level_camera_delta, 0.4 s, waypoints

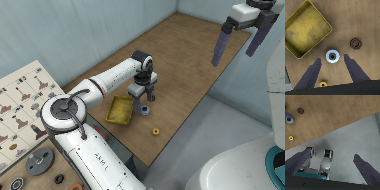R 290 342 428, 0 100 0, 95 0 31, 128. L -24 594 419, 0 100 -1, 66 1 75, 68. Base. Camera 658, -4 78 63, 100 6 0

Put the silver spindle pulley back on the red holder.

R500500500 L500548500500500500500 B500500500
